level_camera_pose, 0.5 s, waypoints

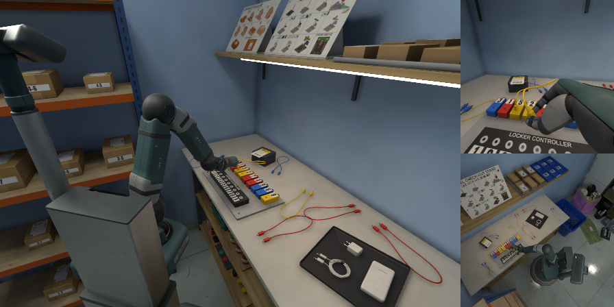R -22 597 1048, -10 72 69, 95 -13 27, 2, tips 16 34 124, 16 58 125, 6 45 63. Base. Camera 742, -1 45 89, 100 3 0
R494649512490572569595487527002t500500500i500500500m500500500 B500500500

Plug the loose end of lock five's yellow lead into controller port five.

R493664512489569571596489526000t501506499i501494498m500500499
